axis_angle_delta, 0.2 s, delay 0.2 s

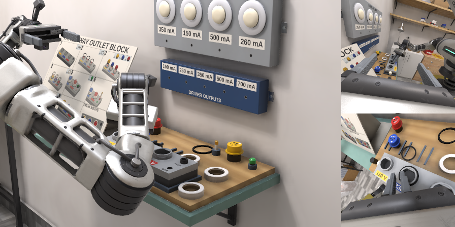R 408 -116 91, 34 55 -76, 68 -71 -21, 13. L 386 207 293, 8 -99 -7, -100 -8 1, 110. Camera -225 -1053 506, 60 74 -30, 78 -63 0

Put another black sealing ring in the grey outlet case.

right position: 0.3 -0.1 0.4; rotation: -0.71 -0.70 -0.01 7.8
left position: 0.0 0.0 0.0; rotation: -0.04 0.00 1.00 0.2
